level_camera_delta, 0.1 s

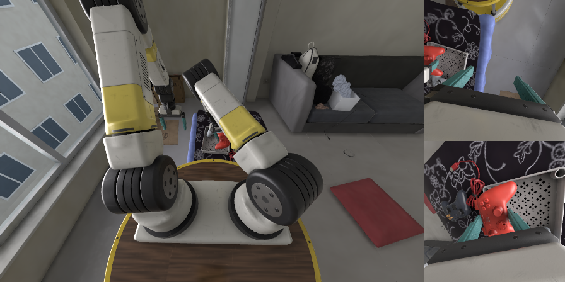R 86 737 682, 35 94 -3, -93 35 7, 68. L -221 580 626, 0 100 0, -100 0 2, 110. Camera 840, 0 75 67, 100 0 0

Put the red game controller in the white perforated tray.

R501502503500500500490 L500500500
